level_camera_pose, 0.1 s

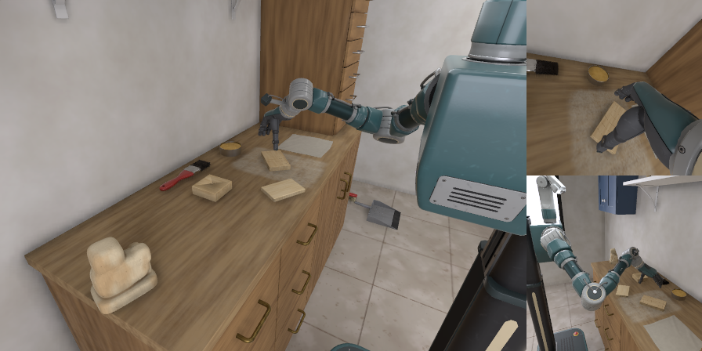R 25 378 943, -16 99 3, -41 -9 91, 96, tips 15 -12 123, 21 106 124, 4 106 125, -13 107 122, -28 104 102. Camera 491, 1 49 87, 100 -2 0
R506595486484599503459491591096t500500500i500500500m500500500r500500500l500500500

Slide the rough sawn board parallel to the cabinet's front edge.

R495602487481598505469489594096
